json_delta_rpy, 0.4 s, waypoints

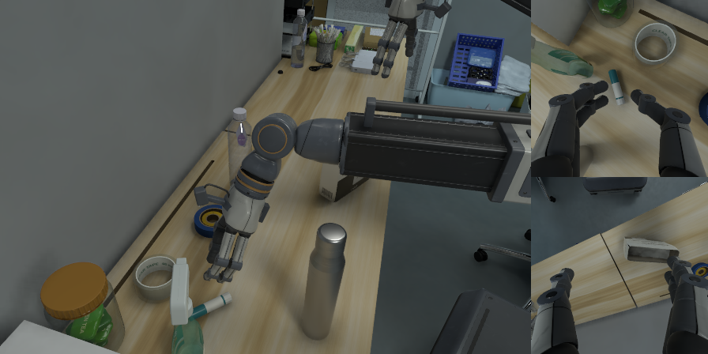R 588 18 304, 0 0 -100, 0 100 0, 126, tips 0 -75 146, 12 74 147, -12 74 147. L 624 555 91, 14 45 -88, 77 -61 -19, 31, tips 0 25 146, 12 -24 147, -12 -23 146. Camera 277 878 628, 48 -64 -60, -78 -62 3

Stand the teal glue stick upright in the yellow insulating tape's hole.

{"right": {"position": {"x": 0.0, "y": -0.1, "z": 0.0}, "rotation": {"roll": 0.0, "pitch": -0.1, "yaw": 0.0}}, "left": {"position": {"x": -8.9, "y": 8.6, "z": -7.1}, "rotation": {"roll": -0.2, "pitch": -0.6, "yaw": 1.5}, "thumb": {"thumb_x": 0.0, "thumb_y": 0.1, "thumb_z": 0.0}, "index": {"index_x": 0.0, "index_y": -0.1, "index_z": -0.1}, "middle": {"middle_x": 0.0, "middle_y": -0.1, "middle_z": -0.1}}}
